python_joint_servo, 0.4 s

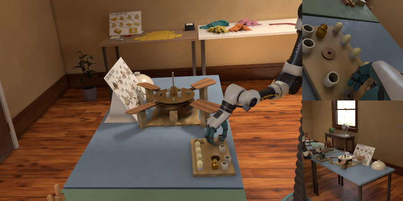R joints 10 8 89 -2 -62 16, 503 -305 800, 0 0 -100, 97 -25 0, 36, tips 15 21 124, 24 72 125, 6 72 125, -10 40 66, -21 39 60. Torso joints 400. Base. Camera 1436 533 1524, -54 -75 -38, -79 61 -9
arm.servo_j([0.172, 0.135, 1.548, -0.033, -1.083, 0.280])
arm.gripper.move(0.036)
arm.move_thumb(0.015, 0.021, 0.124)
arm.move_index(0.024, 0.072, 0.125)
arm.move_middle(0.006, 0.072, 0.125)
arm.move_ring(-0.010, 0.040, 0.066)
arm.move_little(-0.021, 0.039, 0.060)
torso.move(0.400)
base.move(0.000, 0.000, 0.000)

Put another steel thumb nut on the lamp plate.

arm.servo_j([0.172, 0.132, 1.519, -0.039, -1.052, 0.283])
arm.move_middle(0.006, 0.073, 0.125)
